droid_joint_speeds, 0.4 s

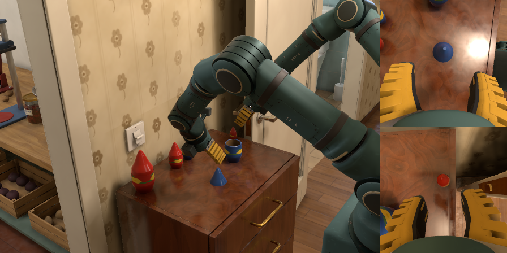R joints 15 45 3 94 138 -13 12, 674 -280 93, 48 7 -88, 14 -99 0, 45. L joints 0 48 4 92 10 40 85, 600 48 127, 1 -50 -87, -100 0 -1, 65. Torso joints 167. Camera -91 970 800, 56 -69 -45, -79 -61 -4

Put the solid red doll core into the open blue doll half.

[0.00, 0.05, 0.00, -0.05, 0.01, -0.01, 0.01, 0.50, 0.00, 0.00, 0.00, -0.01, 0.00, 0.00, 0.00, 0.26, 0.000]
